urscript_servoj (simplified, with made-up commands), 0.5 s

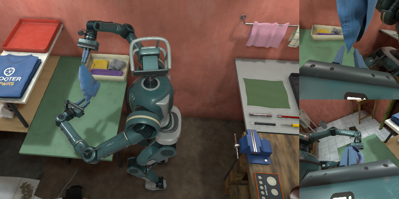R joints 110 54 -67 102 132 -70 -19, 415 -104 1275, 16 83 -54, 98 -19 0, 1. L joints 65 26 -68 75 143 -74 -83, 449 -29 991, -45 -87 -20, -89 46 0, 30. Torso joints 364. Base. Camera -63 914 2274, 7 -61 -79, -100 -9 -1
right: servoj([1.9119, 0.9443, -1.1735, 1.7720, 2.3061, -1.2214, -0.3393])
right: rq_move(252)
left: servoj([1.1347, 0.4527, -1.1937, 1.3098, 2.4883, -1.2931, -1.4507])
left: rq_move(186)
set_torso([0.364])
set_base([0.000, 0.000, 0.0000])

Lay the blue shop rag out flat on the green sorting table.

right: servoj([1.9108, 0.9446, -1.1733, 1.7721, 2.3066, -1.2214, -0.3410])
right: rq_move(255)
left: servoj([1.1249, 0.4351, -1.1985, 1.3285, 2.4739, -1.2601, -1.4395])
left: rq_move(198)
